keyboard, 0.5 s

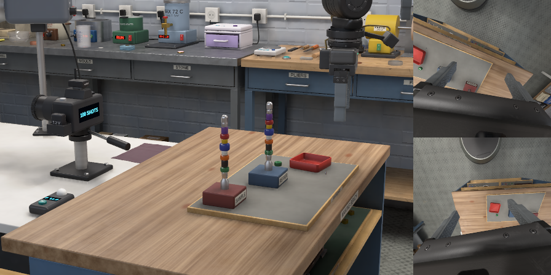R 463 130 1627, 0 100 0, -25 0 -97, 110. L 259 285 1297, 0 100 0, -25 0 -97, 110. Camera 517, 0 25 97, 100 1 0

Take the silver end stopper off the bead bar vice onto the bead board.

L> a4 r1 w8 i1 e16 j3 x48
